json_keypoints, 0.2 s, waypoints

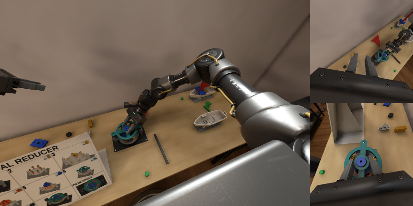R 496 -4 121, -17 69 -70, 97 24 1, 43. L 598 252 415, 41 -49 -77, -77 -64 0, 23. Base. Camera 124 -28 711, 62 -23 -75, -35 -94 0
{"right": {"points": [516.2, -87.4, 205.1, 465.5, -11.8, 120.8, 526.5, 3.3, 121.1]}, "left": {"points": [548.6, 310.9, 506.7, 581.6, 237.9, 414.7, 614.5, 265.5, 414.7]}, "base": [0.0, 0.0, 0.000]}

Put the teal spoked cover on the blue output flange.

{"right": {"points": [515.4, -86.9, 199.9, 469.6, -10.2, 115.6, 520.9, 2.6, 115.9]}, "left": {"points": [548.5, 310.9, 506.7, 581.4, 237.9, 414.8, 614.4, 265.5, 414.8]}}
